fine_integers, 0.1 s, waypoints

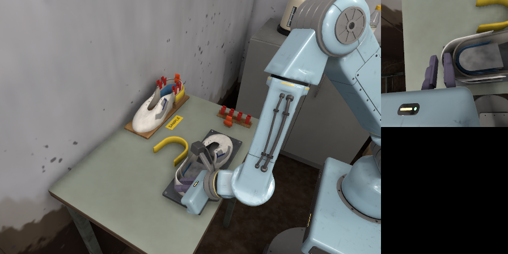R 508 279 86, 82 1 -57, -1 -100 -3, 13. Camera 322 631 638, 33 -66 -67, -87 -49 5
50820,27909,8552,-27674,338,-14491,1300

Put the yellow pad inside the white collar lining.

50832,27808,10751,-27670,341,-14494,1300
